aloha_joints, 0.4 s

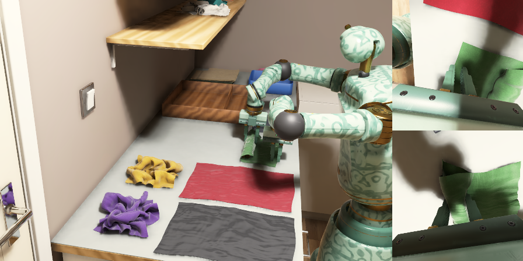R joints 108 22 -97 97 122 -101 20, 520 -59 16, 2 0 -100, -100 6 -2, 32. L joints 112 31 -100 124 120 -97 29, 415 90 13, 1 0 -100, 100 -4 1, 13. Torso joints 194. Base. Camera 466 1579 740, 16 -91 -39, -98 -19 3
[1.949, 0.537, -1.752, 2.158, 2.088, -1.692, 0.514, 0.12, 1.891, 0.376, -1.687, 1.695, 2.137, -1.762, 0.348, 0.29, 0.194, 0.000, 0.000, 0.000]

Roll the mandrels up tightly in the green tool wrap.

[1.944, 0.537, -1.755, 2.158, 2.087, -1.690, 0.513, 0.12, 1.888, 0.371, -1.684, 1.670, 2.134, -1.765, 0.332, 0.27, 0.193, 0.000, 0.000, 0.000]
